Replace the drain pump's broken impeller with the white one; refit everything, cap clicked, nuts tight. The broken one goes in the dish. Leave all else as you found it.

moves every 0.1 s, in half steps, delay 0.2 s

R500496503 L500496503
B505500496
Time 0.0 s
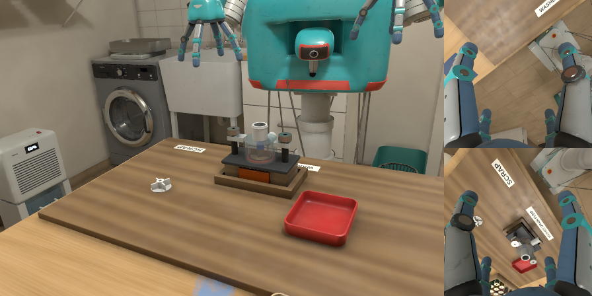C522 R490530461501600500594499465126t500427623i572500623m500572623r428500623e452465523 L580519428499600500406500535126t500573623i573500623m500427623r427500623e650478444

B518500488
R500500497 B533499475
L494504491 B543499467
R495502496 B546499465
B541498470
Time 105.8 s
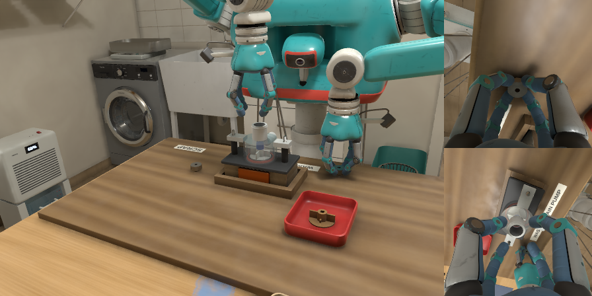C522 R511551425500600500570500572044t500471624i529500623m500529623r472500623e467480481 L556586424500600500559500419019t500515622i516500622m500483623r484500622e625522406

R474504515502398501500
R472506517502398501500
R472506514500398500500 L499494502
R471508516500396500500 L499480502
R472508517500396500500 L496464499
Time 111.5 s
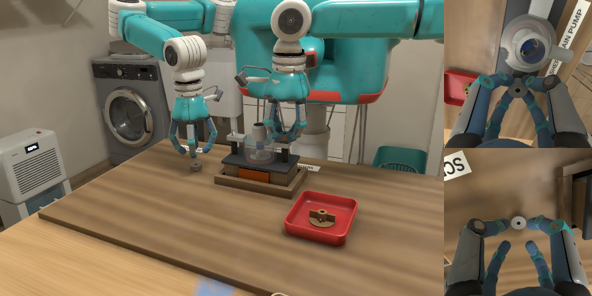C522 R479577439500600500502500400036t500476623i525500623m500525623r475500623e437507497 L526562416494600503457495590018t500515623i516500622m500484622r484500622e601512407

L501502498495616504500i478501487m499522487r522501487
L501502498495616504500i478501487m499522487r522501487
L500502500495618504500i478501487m499522487r522501487
L500502500494616505500i478501487m499522487r522501487
L500502500494612505500i478501487m499522487r522501487
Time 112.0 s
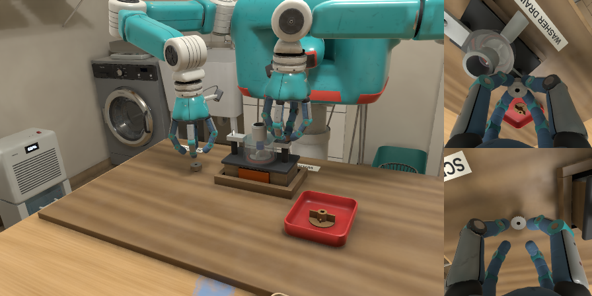C522 R479577439500600500502500400036t500476623i525500623m500525623r475500623e437507497 L526562416495600503567501574018t500515622i516500622m500484622r484500622e601512407

L500500500495592504500i478501487m499522487r522501487
L500500500497568500500i478501487m499522487r522501487
L500502500499538502500i478501487m499522487r522501487
Li478501487m499522487r522501488
Li478501487m499522487r522501488
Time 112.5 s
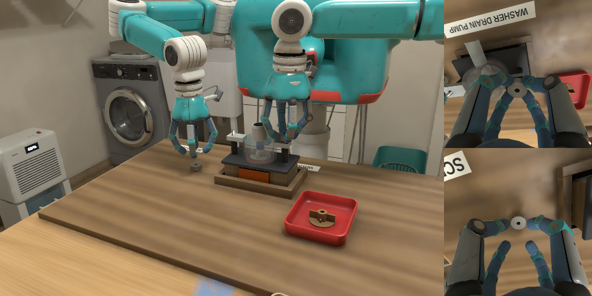C522 R479578439500600500502500400036t500476623i525500623m500525623r475500623e437507497 L526562416495600503600505501018t500515622i516500622m500483622r484500622e601512407

Li478501487m499523487r522501488
Lt500488494i483501491m499517491r517501491
Lt500496498i494500497m500506497r506500497
L502500501500496500500t500501500i501500500m500499500r499500500
L502498501501476498500t500502500i502500500m500498500r498500500
L500492500504452498500t500503500i503500500m500497500r497500500
L500486500504424498500t500503500i503500500m500497500r497500500
